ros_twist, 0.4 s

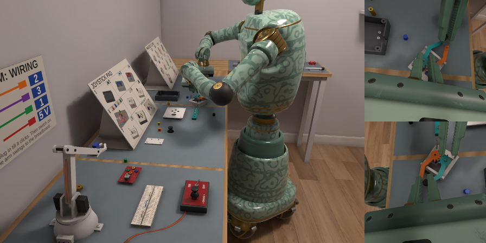R 334 -56 873, -5 65 -76, 100 8 0, 11. L 386 5 877, -14 -69 -71, -98 20 0, 12. Base. Camera 416 1451 1372, 3 -90 -43, -100 -3 -1

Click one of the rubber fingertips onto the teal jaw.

right_twist: {linear: {x: -0.002, y: 0.001, z: -0.007}, angular: {x: 0.00, y: 0.00, z: 0.00}}
right_gripper: {position: 0.000}
left_twist: {linear: {x: -0.006, y: -0.017, z: -0.039}, angular: {x: 0.00, y: 0.00, z: 0.00}}
left_gripper: {position: 0.012}
cmd_vel: {linear: {x: 0.000, y: 0.000}, angular: {z: 0.000}}
